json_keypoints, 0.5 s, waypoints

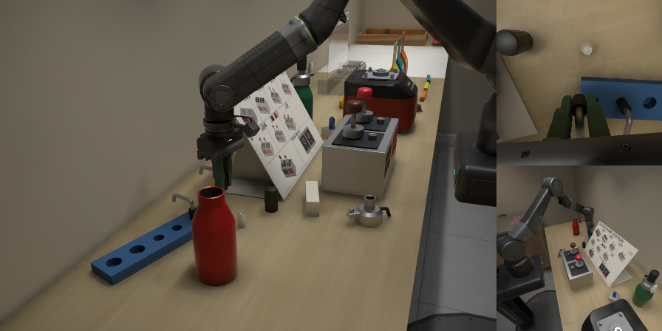R 658 268 90, 0 0 -100, 19 98 0, 16. Base. Camera 244 1118 540, 35 -85 -40, -93 -37 -4
{"arm": {"points": [657.4, 267.6, 210.2, 654.4, 249.9, 90.1, 661.5, 285.6, 90.2]}, "base": [0.0, 0.0, 0.000]}

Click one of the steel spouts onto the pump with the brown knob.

{"arm": {"points": [527.2, 200.3, 291.0, 529.7, 190.8, 171.0, 522.0, 209.7, 171.1]}, "base": [0.0, -0.1, 0.000]}
